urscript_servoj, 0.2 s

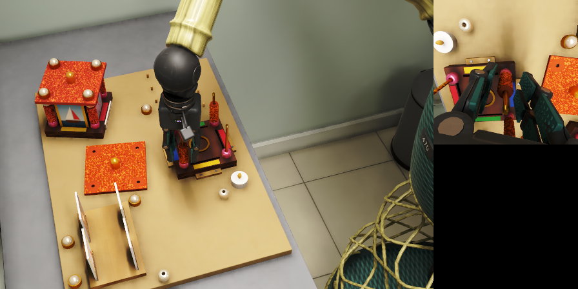R joints 130 29 39 113 -63 -54 -21, 673 -128 103, 0 0 -100, 99 -17 0, 38. Torso joints 596. Camera 691 693 1077, -7 -64 -76, -99 11 0
servoj([2.2775, 0.5053, 0.6769, 1.9806, -1.1014, -0.9401, -0.3618])
rq_move(168)
set_torso([0.596])

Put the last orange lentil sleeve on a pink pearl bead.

servoj([2.2850, 0.5075, 0.6795, 1.9799, -1.0938, -0.9477, -0.3668])
